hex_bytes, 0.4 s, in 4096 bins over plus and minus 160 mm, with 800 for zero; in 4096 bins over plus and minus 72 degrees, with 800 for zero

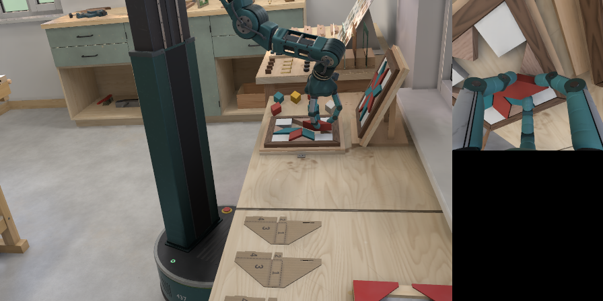R 247 571 1338, 2 100 -2, 33 -3 -94, 37, tips 0 -28 153, 19 11 150, -26 15 152. Base. Camera 635, -5 43 90, 99 11 0

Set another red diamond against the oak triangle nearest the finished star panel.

7D780B84B801804801DAB800800800800800800800800800800800800
